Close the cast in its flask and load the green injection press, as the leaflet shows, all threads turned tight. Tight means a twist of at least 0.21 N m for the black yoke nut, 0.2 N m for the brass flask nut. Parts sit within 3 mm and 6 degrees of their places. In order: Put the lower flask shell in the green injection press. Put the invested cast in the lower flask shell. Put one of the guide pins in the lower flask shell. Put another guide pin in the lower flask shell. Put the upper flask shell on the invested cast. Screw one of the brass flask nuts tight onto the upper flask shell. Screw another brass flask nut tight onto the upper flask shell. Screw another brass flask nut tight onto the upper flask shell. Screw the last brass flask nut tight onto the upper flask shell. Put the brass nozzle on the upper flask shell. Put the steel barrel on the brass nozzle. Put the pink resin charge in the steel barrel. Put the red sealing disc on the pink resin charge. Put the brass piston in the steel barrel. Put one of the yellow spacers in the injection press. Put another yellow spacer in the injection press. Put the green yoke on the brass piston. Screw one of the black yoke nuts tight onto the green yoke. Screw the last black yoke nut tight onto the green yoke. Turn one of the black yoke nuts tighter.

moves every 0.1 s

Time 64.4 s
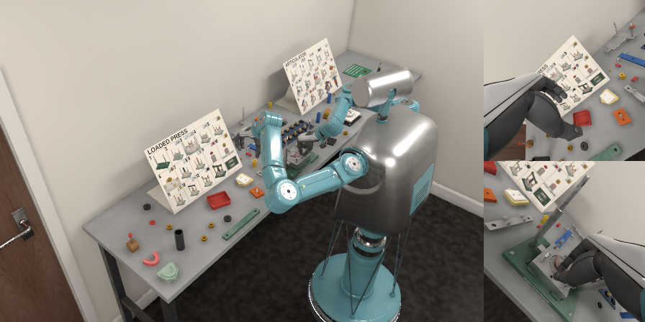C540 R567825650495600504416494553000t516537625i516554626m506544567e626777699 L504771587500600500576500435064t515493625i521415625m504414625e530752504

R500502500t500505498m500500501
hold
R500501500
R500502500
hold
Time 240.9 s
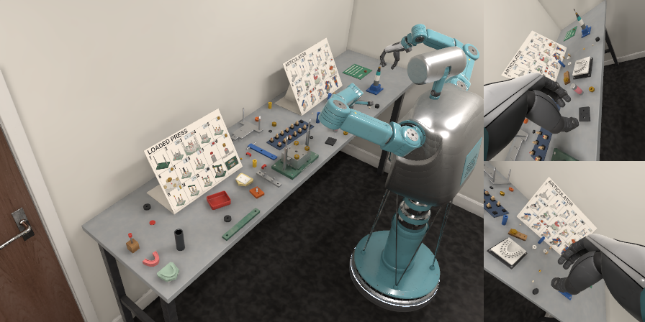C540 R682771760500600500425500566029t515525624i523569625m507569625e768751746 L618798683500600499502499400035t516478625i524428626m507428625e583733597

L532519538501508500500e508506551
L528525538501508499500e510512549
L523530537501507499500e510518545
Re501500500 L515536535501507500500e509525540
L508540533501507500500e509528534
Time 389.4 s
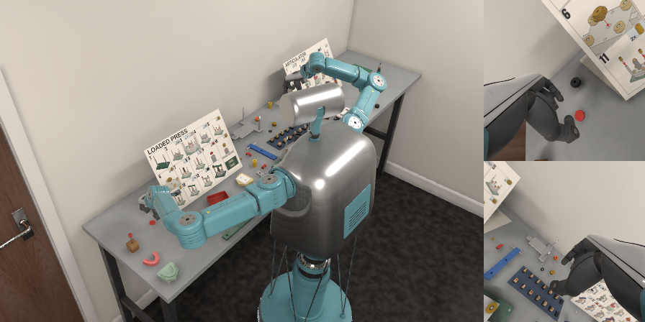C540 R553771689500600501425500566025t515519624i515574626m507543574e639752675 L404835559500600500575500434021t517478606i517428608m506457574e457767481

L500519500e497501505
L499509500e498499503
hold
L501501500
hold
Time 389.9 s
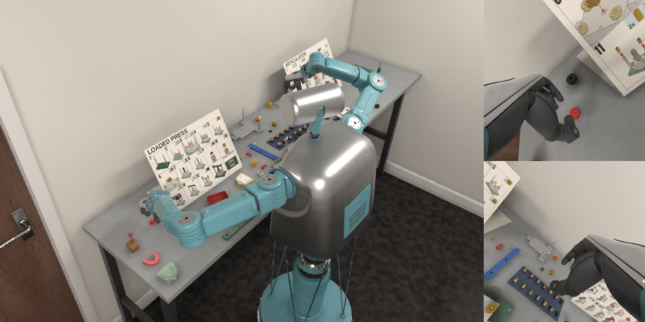C540 R553771689500600501425499566025t515519624i515574626m507543574e639752675 L404838559500600500575500434021t517478606i517428608m506457574e457768482

L500500500
L500501500
L500503501
L500505502
L500506501
L500506500
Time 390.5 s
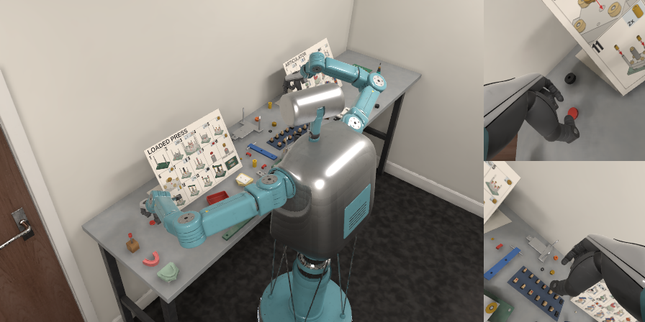C540 R553771689500600501425500566025t515519624i515574626m507543574e639752675 L404840559500600500575500434021t517478606i517428608m506457574e456768483

L500506500
L500506500
L500506500
L500506500
L500506500
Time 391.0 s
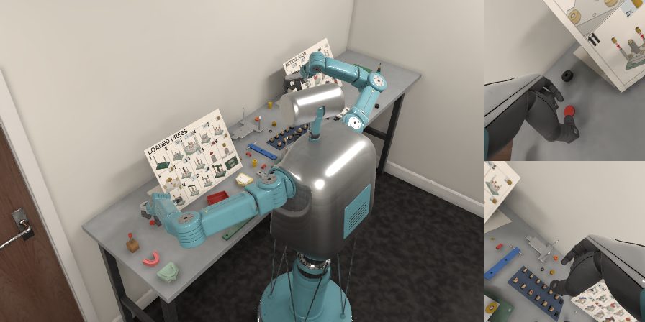C540 R553771689500600501425500566025t515519624i515574626m507543574e639752675 L404843559500600500575500434021t517478606i517428608m506457574e456769484

L500505500
L500505500
L500506500
L500506500
L500506500
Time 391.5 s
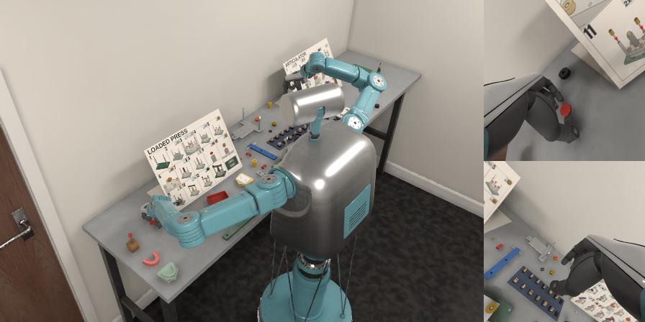C540 R553771689500600501425500566025t515519624i515574626m507543574e639752675 L404846559500600500575500434021t517478606i517428608m506457574e456770484

L500505500
hold
L500500500
Li500499501
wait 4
Lt500495500i500505500
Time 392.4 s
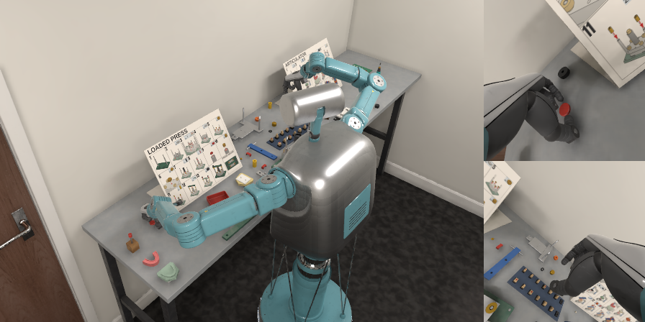C540 R553771689500600501425500566025t515519624i515574626m507543574e639752675 L404847559500600500575500434021t517478606i517428608m506457574e456770485

hold
Li500505500
Lt500498500i500505500
Lt500498500i500505500
Lt500498500i500505500
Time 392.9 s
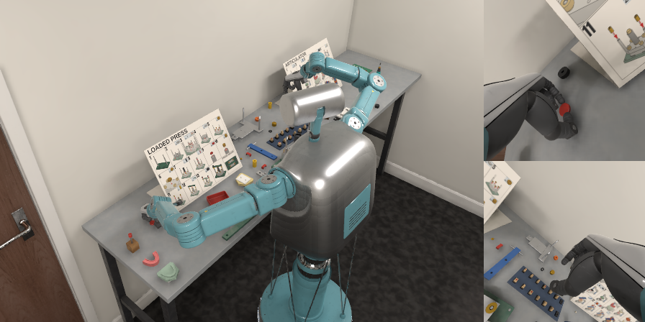C540 R553771689500600501425500566025t515519624i515574626m507543574e639752675 L404847559500600500575500434011t517473607i518436608m506457574e456770485

Lt501497500i501505500
Lt500500499i500501499
L501501500t500498498i500502498m500500497
Lt500497498i500503498
L500501500t501496499i501504499m500500497
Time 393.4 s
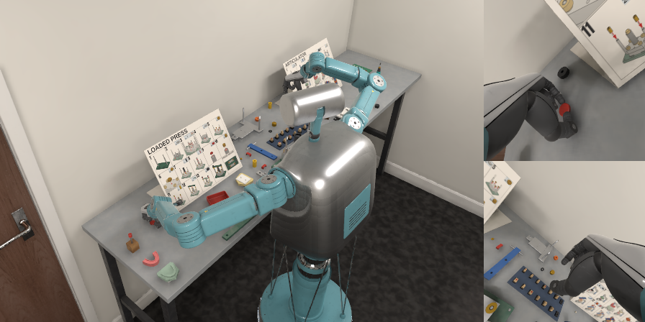C540 R553771689500600501425500566025t515519624i515574626m507543574e639752675 L405847559500600500575500434010t517472606i518437607m506456572e456770485

Lt500496499i501505499m500500497
Lm500500497
Lm500500497
hold
Lm500500497
hold
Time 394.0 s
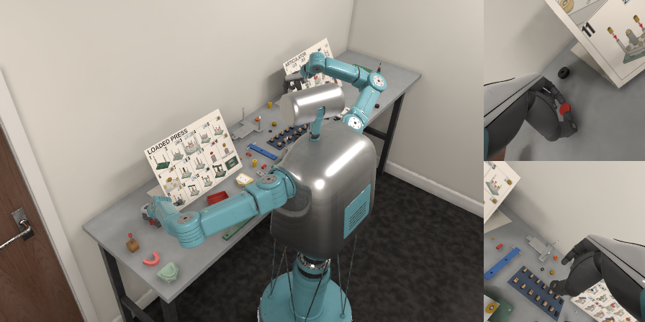C540 R554771689500600501425499566025t515519624i515574626m507543574e639752675 L404847559500600500575500434010t518471607i518437608m507456567e456770485

Lm500500497
hold
L500501500m500499498
L500497500
L500490500
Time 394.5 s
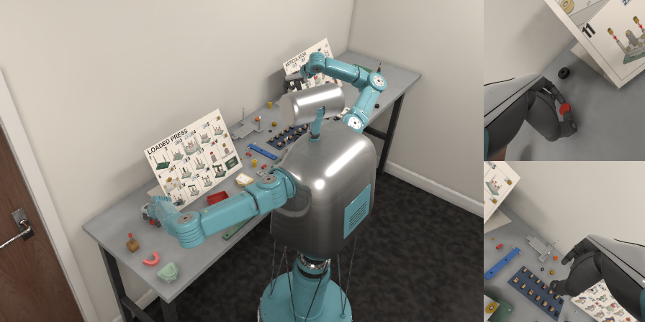C540 R553771689500600501425500566025t515519624i515574626m507543574e639752675 L405846559500600500575500434010t518471607i518436608m507455564e456770484

L503477502
L508465505
L515458510
L523456515
L529457518499500499500
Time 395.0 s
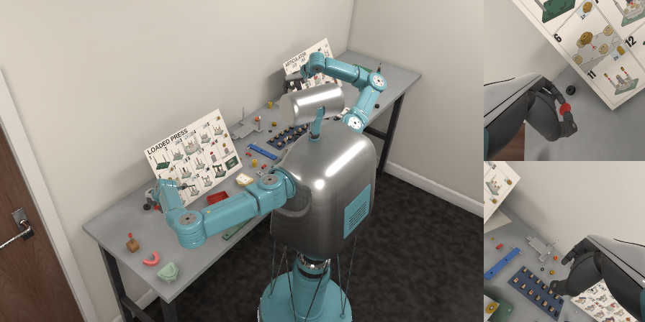C540 R553771689500600501425500566025t515519624i515574626m507543574e639752675 L412826564500600500575500434010t518471607i518436608m506455563e457766481

L534460521
L537464524
L539468525
L540470525e491491517
L541472526e490489520
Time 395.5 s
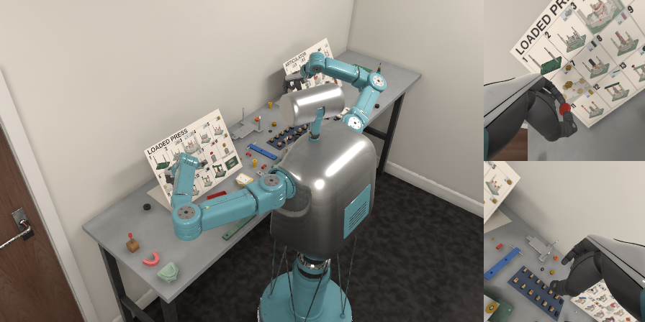C540 R553771689500600501425500566025t515519624i515574626m507543574e639752675 L432808577500600500575500434010t518471607i518436608m506455563e454762486

L542474526e489488526
L542476527
L543477527
L544478528
L544479528
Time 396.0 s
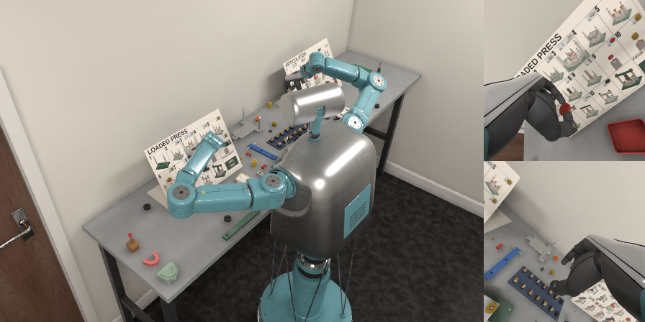C540 R553771689500600501425500566025t515519624i515574626m507543574e639751675 L455796591500600499575499434010t518471607i518436608m506455563e448757504

L545481528
L545482529e499481552
L545484529e504481555
L546486529e509481556
L547488529e513483555
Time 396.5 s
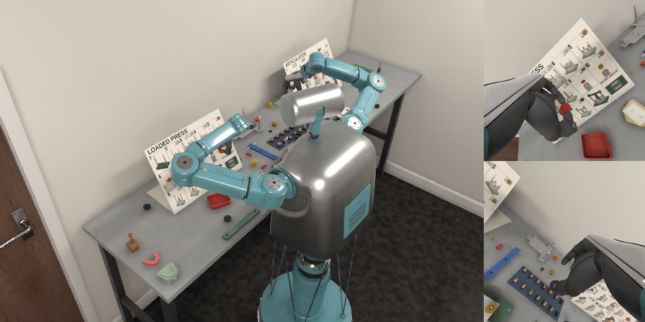C540 R553771690500600501425500567025t515519624i515574626m507543574e639752675 L479787606500600499575499434010t518471607i518436608m506455563e449748532

L547490529e518484554
L545495528e522482550
L537504523e520484537
L526510516e516491526
L513507508t499498499i501506497m500500499
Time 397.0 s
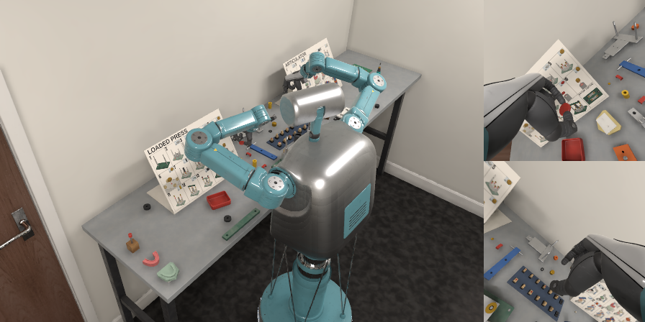C540 R553771689500600501425500566025t515519624i515574626m507543574e639752675 L497788618500600499575499434010t518471607i518436608m506455563e459740555

L504503502
hold
hold
L500500500
B499497500
B496489500
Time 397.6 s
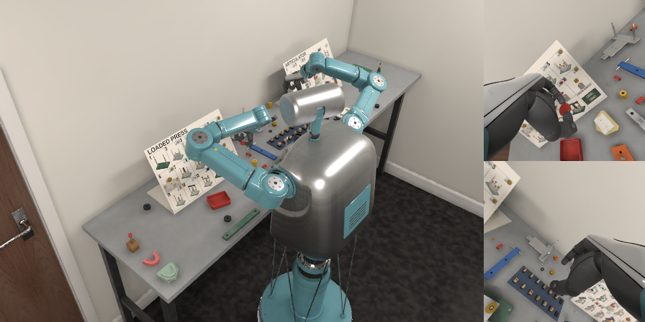C540 R554771690500600501425500566025t515519624i515574626m507543574e640752675 L498788618501600499575499434010t517471607i518437608m507455563e460740556

B493478500
B489467500
B486457500
B483449500
B481443500
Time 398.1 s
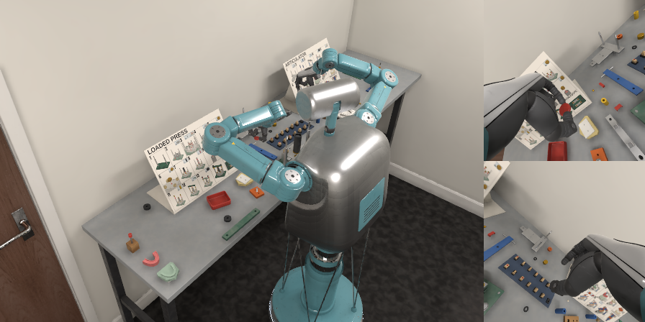C540 R571771700500600501425500566025t515519624i515574626m507543574e657752685 L515788629501600500575499434010t517471607i518437608m507455563e477740566

B480440500
B480439500
B481441500
B482445500
B484451500
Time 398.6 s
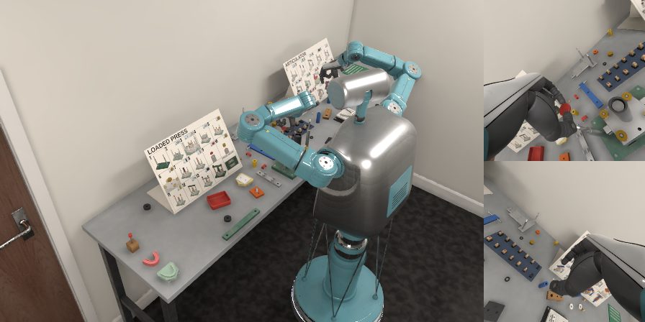C540 R601771717500600501425499566025t515519624i515574626m507543574e687752703 L546788646500600499575499434010t517471607i518437608m507455563e507740583

B486459500
B489469500
B493479500
B497491500
hold
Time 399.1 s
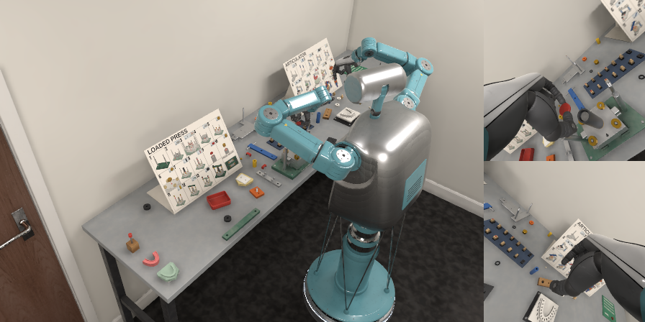C540 R616772725500600501425499566025t515519624i515574626m507543574e701752711 L560788654500600499575499434010t517471607i518437608m507455563e521740591

hold
hold
hold
hold
hold
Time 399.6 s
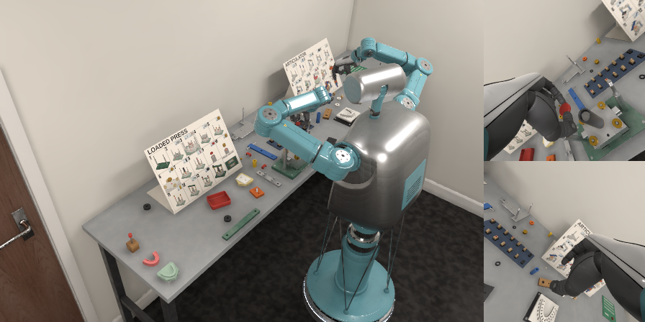C540 R615771725500600501425500566025t515519624i515574626m507543574e700752710 L559788654500600499575499434010t517471607i518437608m507455563e520740591

L501506501
L502513502
L503521503
L503526504501500500500
L503524503
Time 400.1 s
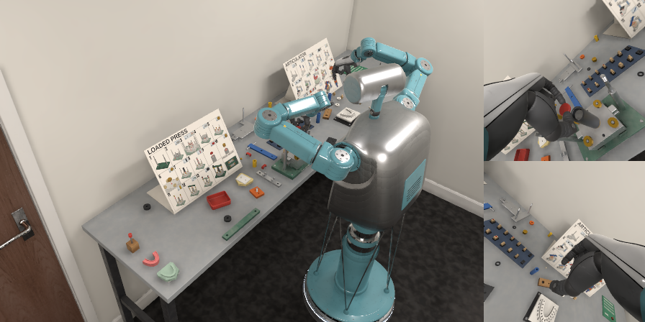C540 R615771725500600501425500566025t515519624i515574626m507543574e701752710 L560796655500600500575500434010t517471607i518437608m507455563e521744594

L502519501
L500514500500499500500
L500510500
hold
L500501500
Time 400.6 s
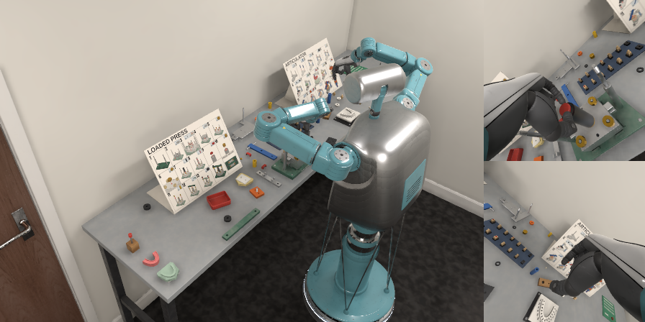C540 R615771725500600501425500566025t515519624i515574626m507543574e701752710 L561803655500600500575500434010t517471607i518437608m507455563e521748595

hold
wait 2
L500501500
L500502500
L500503500
L500503500
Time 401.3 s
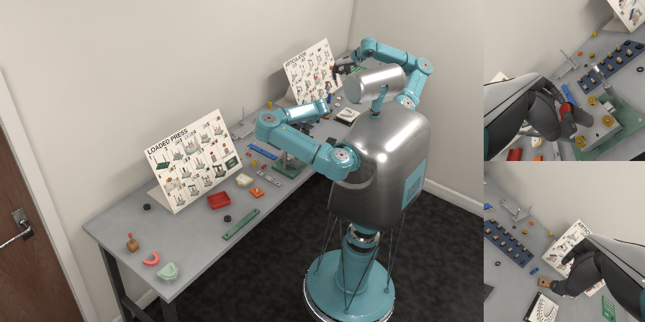C540 R615771725500600501425500566025t515519624i515574626m507543574e701752710 L560804655500600500575500434010t517471607i518437608m507455563e520749595

L500503500
L500503500
hold
hold
hold
Rt500497501i501505501m499500505
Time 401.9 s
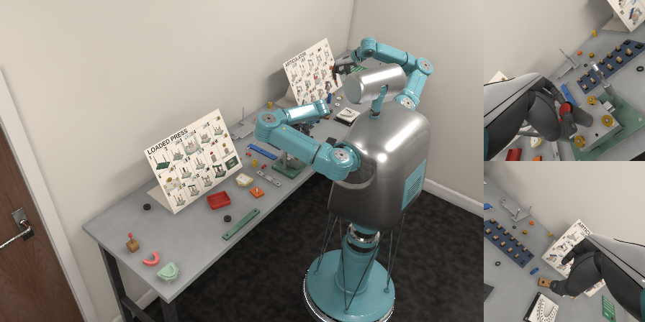C540 R615771725500600501425500566025t515519624i515574626m507543574e701752710 L560804655500600500575500434010t517471607i518437608m507455563e520749595

Rt500487501i503515501m499502521
Rt500477500i504523500m498523542
Rt500474498i505521499m500555544
Rt500481498i506515498m501554528
Ri505509498m502539508
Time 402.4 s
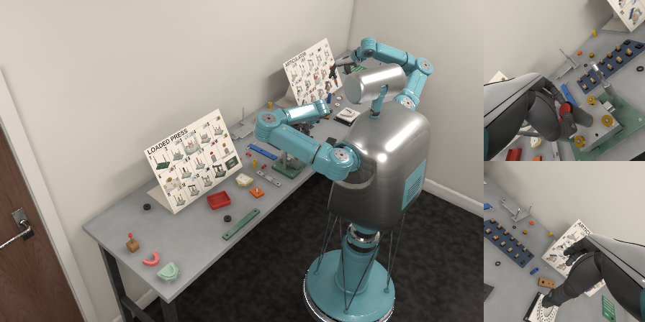C540 R615771725500600501425500566089t515491624i521602626m505588626e701752710 L560804655500600500575500434010t517471607i518437608m507455563e520749595

Rm501518500
hold
hold
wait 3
Lt500498499i501505498
Lt500499499i500502499
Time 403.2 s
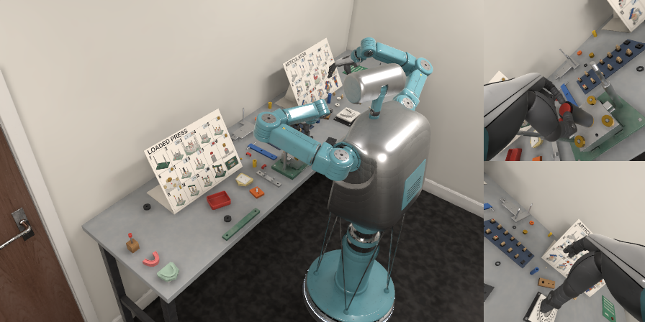C540 R615771725500600501425500566096t515488623i524605625m506606626e701752710 L560804655500600500575500434010t517471607i518437608m507455563e520749595

Lt500501500i500499500
Lt500502500
Lt500503500i500498500
Lt500503500i500497500
Lt499506501i499492500m500500502
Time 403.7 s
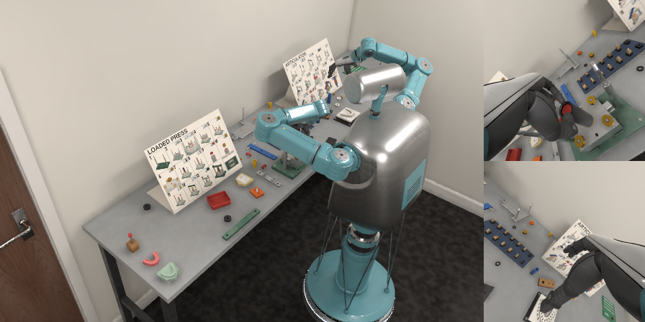C540 R615771725500600501425500566096t515488623i524605625m506606626e701752710 L560805655500600500575500434014t517474607i518435607m507455563e520749595

Lt499506501i499492500m500501506
Lt499505500
Lt500503499i500499500m500500506
R499500500t500507502i500497501m500497500 L500499500i500501500m500500506
R492501501t500513502i500491501m500492500 L500490500t500498500
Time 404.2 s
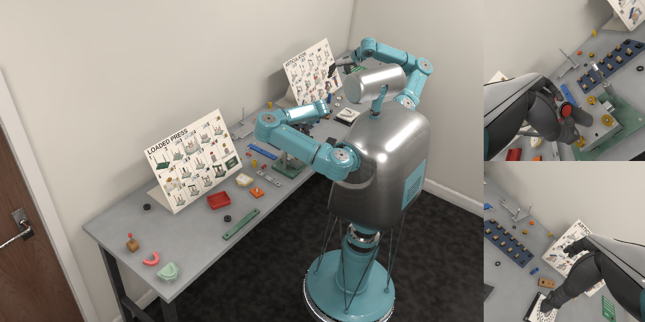C540 R615771725500600501425500566096t515489623i524604625m506606626e700752710 L560804655501600500575500434023t517480606i517428608m507456571e520749595

R482503502t500515501i500488501m500489500 L499480499m500500503e501485496
R468511503t500511500i500490500m500489500 L491470492t500497500
R458520504t500508499i500491499m500489499 L482464484
R453526505t500510500i500491500m500489500 L472468474500501500500
R452528505t500513500i500490500m500488500 L465476468
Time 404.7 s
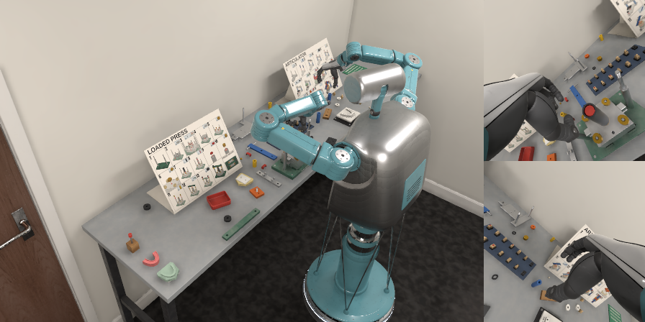C540 R598779727500600500425500566064t515508624i524587626m506588625e687748716 L554790649500600500575500434020t517477606i517429607m507456574e517742584

R453530505t500511500i500489500m500488500 L462482464
R453530505t500508500i500489500m500488500e459499508 L461484463
R454531505t500501500i500499500m500498500e458500506 L461486463
R454531505i500498500m500499500 L460488463
R455533504i500498500m500499500 L460489463e500508439
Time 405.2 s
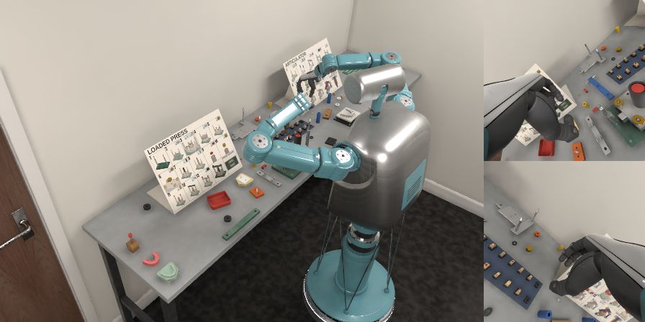C540 R573795729501600500425500566044t515518625i524577626m506577625e665748720 L533782630500600501575500434020t517477606i517429607m507456574e510744553

R455534505500499501500t500504499i500495499m500496499 L460489463e505508440
R457534505t500503500i500498500m500498500 L460490462
R458535505t500503500i500498500 L460490462499501501500
R458537505t501506499i500497499m500498499 L460490463
R461538505t500501500i500500499m500499500 L461490464
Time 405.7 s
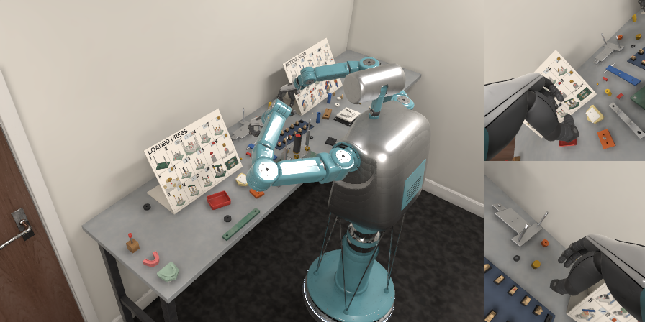C540 R551813731500600500425500566035t515522624i524571625m506573625e642756717 L512776610500600500574500433020t517477606i517429607m507456574e515750525

R468538504t500499500i500501500 L464490466
R476535503e473517489 L468490470
R487528502 L477492478
R495518502 L485495486
R500510501 L493498493
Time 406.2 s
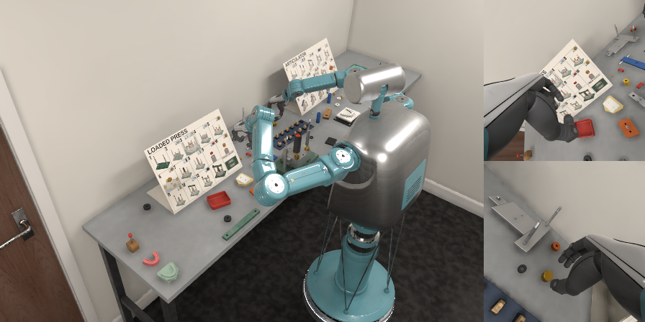C540 R540829732500600500425500566036t515521624i524573625m506573625e630764713 L498772596500600500574500433020t517477606i517429607m507456574e521754513

L497499498
R500500500500500500500
hold
hold
hold
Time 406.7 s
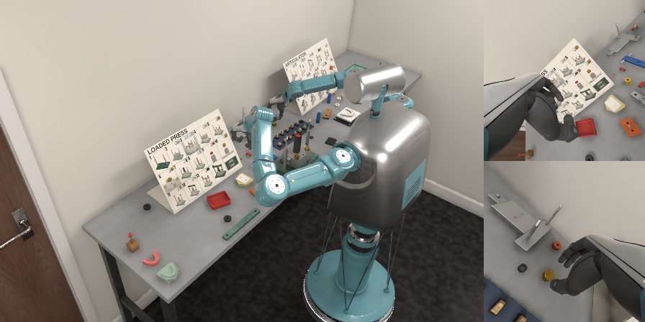C540 R540830732500600500425500566036t515521624i524573625m506573625e630765713 L497771595500600500574500433020t517477606i517429607m507456574e521754513

R499511500
R498521500
R499525500
R499521500
R500515500
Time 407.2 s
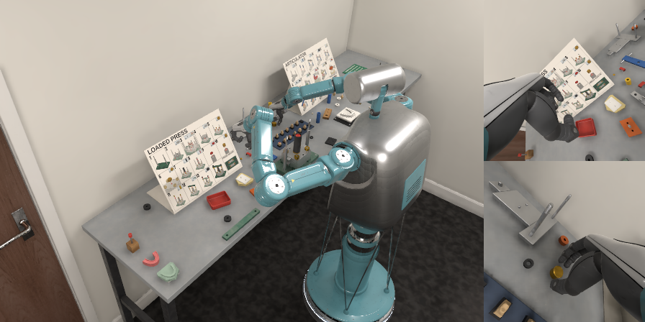C540 R539839732500600500425500566036t515521624i524572625m506573625e628770711 L497771595500600500574500433020t517477606i517429607m507456574e521754513

R500509500
hold
R500502500
hold
Rt500505500i500495500m500495500
hold
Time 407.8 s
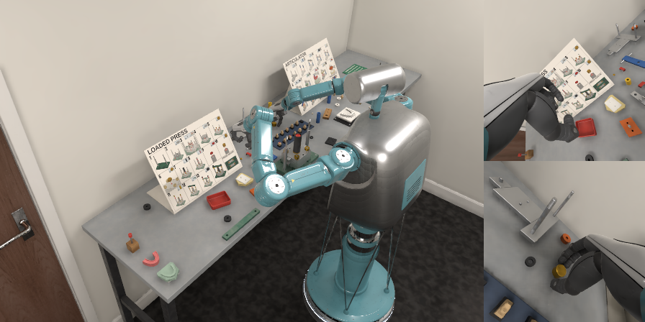C540 R539841732500600500425500566032t515523624i524570625m506570625e628772711 L497771595500600500574500433020t517477606i517429607m507456574e521754513

Ri500495500m500495500
Rt500504500i500495500m500495500
Rt500504500i500495500m500495500
Rt500504500i500495500m500495500
Rt500504500i500495500m500495500
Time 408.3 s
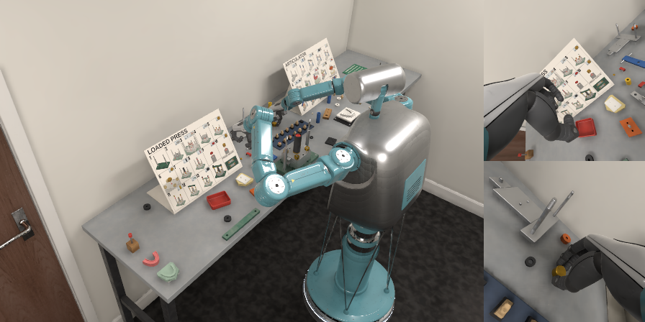C540 R539841732500600500425500566020t515528625i524563626m506563626e628772711 L497771595500600500574500433020t517477606i517429607m507456574e521754513

Rt500501500i500499500m500499500
Rt500506499i499498499m500498499
R500500500t501511497i499496498m500496498
Rt501514496i499494498m500494497
Rt501512496
Rt501513496i499493498m500493497
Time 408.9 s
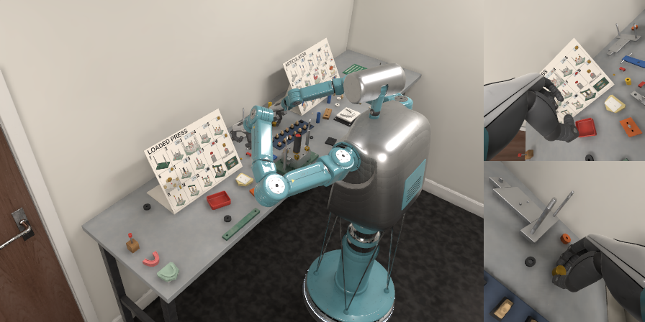C540 R539841732500600500425500566017t516530624i524563625m506563625e628772711 L497771595500600500574500433020t517477606i517429607m507456574e521754513

hold
hold
R500492500
R501482499
R504469496e507480506
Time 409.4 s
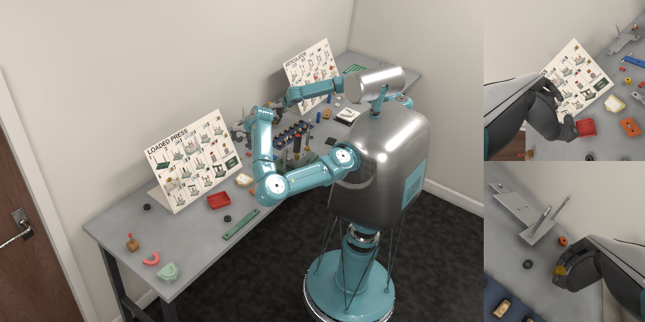C540 R540836732500600500425500566017t516530624i524562625m506563625e629770712 L497772595500600500574500433020t517477606i517429607m507456574e521754513

R508460493e512474508
R513455487e517473509
R518455481e521475509
R522458477500501500500e523476508
R525461474e522477506
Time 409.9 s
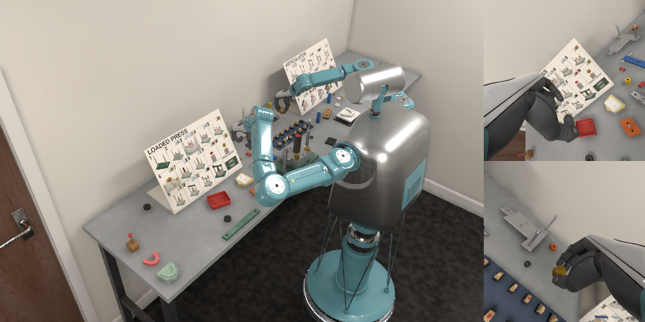C540 R548814723499600501425499566017t516530624i524562625m506563625e638757716 L497772595500600500574500433020t517477606i517429607m507456574e521754513

R527464472
R529465471499500499500
R529467470
R529467469
R529467469e517481500
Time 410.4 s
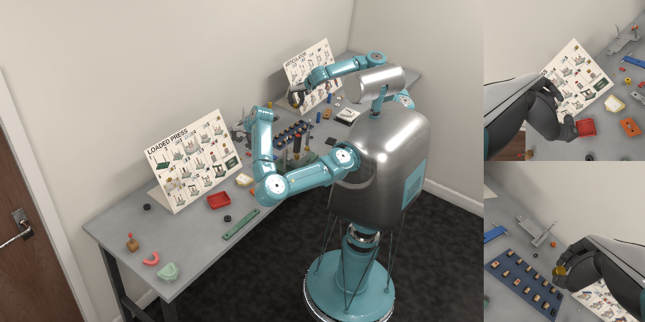C540 R563796708500600501425499566017t516530624i524562625m506563625e650747718 L497772595500600500574500433020t517477606i517429607m507456574e521754513

R528468471499501499500e516481498
R523472476e511483497
R517479483e507488497
R509487490e504492498
hold
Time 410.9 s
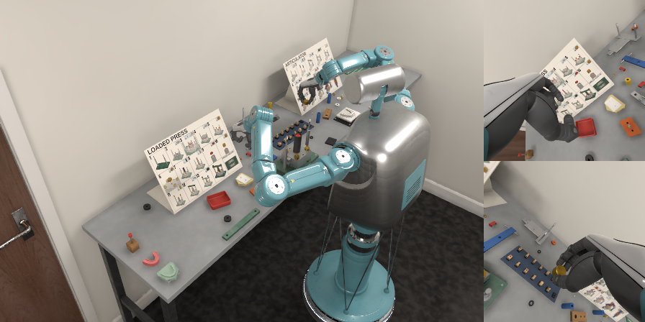C540 R573785698500600500426500567017t516530624i524562625m506563625e656740717 L497771595500600500574500433020t517477606i517429607m507456574e521754513

R500500500500500500500
hold
hold
B498504500
B494513501
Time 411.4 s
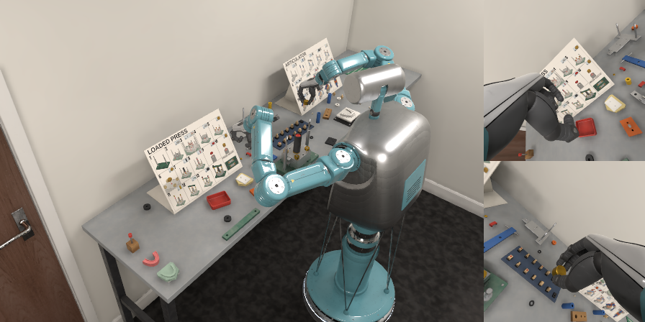C540 R572785698500600500426500567017t516530624i524562625m506563625e656740717 L497771595499600499574500433020t517477606i517429607m507456574e521754512

B487525502
B480537502
B476546502
B474551503
B474550503
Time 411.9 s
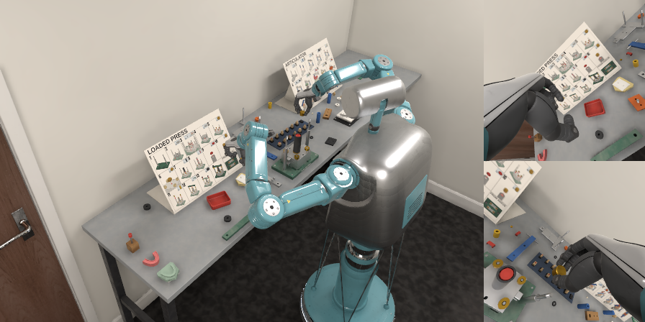C540 R565785672500600500425500566017t516530624i524562625m506563625e649740694 L490771568500600500575500434020t517477606i517429607m507456574e516754489

B476546503
B480538502
B486526501
B493513501
hold
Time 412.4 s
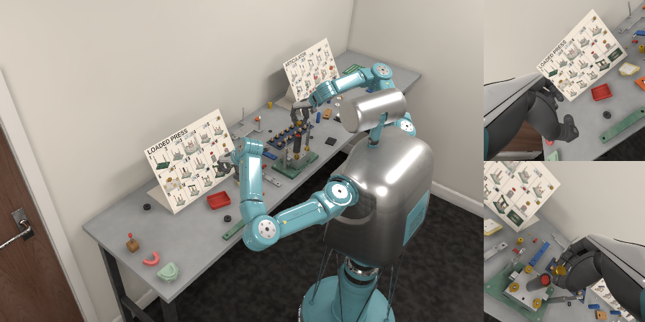C540 R560785654500600500425500566017t516530624i524562625m506563625e643740674 L486772550500600500575500434020t517477606i517429607m507456574e512754468

hold
hold
R500499499
hold
hold
R500501500
